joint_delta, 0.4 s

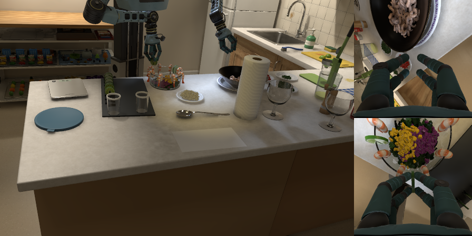R joints 49 56 -85 137 43 -85 166, 316 -145 1037, 18 2 -98, 11 -99 0, 2, tips 18 -9 131, 19 9 131, -19 10 131, -19 -9 131. L joints 70 70 -95 118 35 -59 76, 511 308 1075, 57 12 -81, -80 -13 -58, 15, tips 19 16 131, 19 -15 131, -19 -16 131, -19 15 131. Torso joints 914. Base. Camera 1552 -1268 1570, -59 65 -47, 70 70 9

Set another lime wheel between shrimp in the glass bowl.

R498500499500502499501498t500502499i500495498m500497499r500504498 Lt500500500i500500500m500500500r500500500 B500500500
